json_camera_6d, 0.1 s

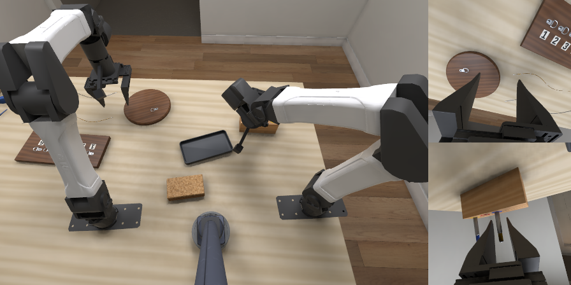R 145 -89 703, 32 -35 88, -92 -33 20, 28. L -326 -131 691, 0 57 82, -99 9 -6, 75. Camera 631, 0 -53 -85
{"right": {"position": [0.145, -0.089, 0.703], "rotation": [-0.224, 0.876, 0.427, -0.921, -0.334, 0.202], "gripper": 0.028}, "left": {"position": [-0.326, -0.131, 0.691], "rotation": [0.104, 0.820, -0.563, -0.995, 0.087, -0.058], "gripper": 0.075}}

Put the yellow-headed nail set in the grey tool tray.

{"right": {"position": [0.145, -0.089, 0.704], "rotation": [-0.220, 0.877, 0.427, -0.923, -0.329, 0.202], "gripper": 0.006}, "left": {"position": [-0.326, -0.131, 0.691], "rotation": [0.104, 0.820, -0.563, -0.995, 0.087, -0.058], "gripper": 0.075}}
